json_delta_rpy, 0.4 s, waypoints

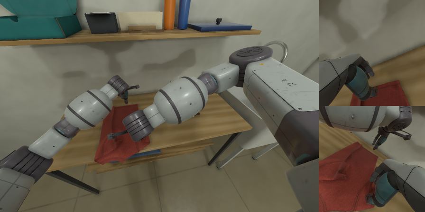R 563 1 82, 0 1 -100, 100 -6 0, 42, tips 21 27 153, 30 89 155, 6 90 154. L 879 55 93, 14 1 -99, -97 -17 -14, 38, tips 21 -29 153, 30 -87 155, 6 -87 154. Base. Camera 217 -23 593, 71 -20 -68, -27 -96 0

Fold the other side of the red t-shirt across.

{"right": {"position": {"x": 0.0, "y": -0.3, "z": -0.1}, "thumb": {"thumb_x": -0.2, "thumb_y": -0.4, "thumb_z": -0.2}, "index": {"index_x": 0.0, "index_y": -0.1, "index_z": 0.0}, "middle": {"middle_x": 0.0, "middle_y": 0.2, "middle_z": 0.1}}, "left": {"position": {"x": -1.3, "y": -24.4, "z": -8.1}, "rotation": {"roll": -0.6, "pitch": 1.5, "yaw": 26.8}, "grip": 0.33, "thumb": {"thumb_x": -0.2, "thumb_y": 0.2, "thumb_z": 0.0}, "index": {"index_x": 0.0, "index_y": 0.6, "index_z": 0.0}, "middle": {"middle_x": 0.0, "middle_y": 0.6, "middle_z": -0.1}}, "base": {"forward": 0.0, "left": -0.2, "turn_left": 0.0}}
